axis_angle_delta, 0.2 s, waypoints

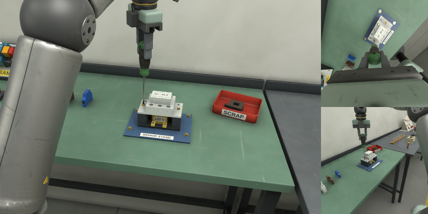R 574 -127 240, 0 0 -100, -80 -60 0, 31. Camera -161 -262 535, 84 9 -54, 14 -99 4

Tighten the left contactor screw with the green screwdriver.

position: 0.0 0.1 -0.4; rotation: 0.01 0.01 -1.00 29.8; gripper: 2.2
